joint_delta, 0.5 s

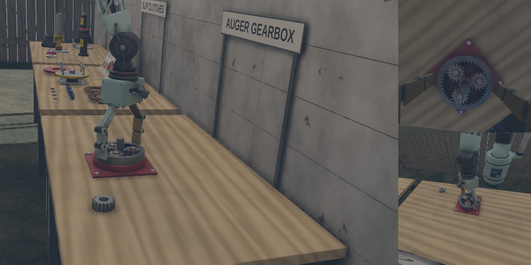R joints 19 40 118 0 22 27, 663 -213 48, 0 0 -100, -72 -69 0, 176. Torso joints 105. Camera 393 -1559 546, 35 89 -29, 93 -34 10

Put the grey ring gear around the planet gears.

R501425480499594501500
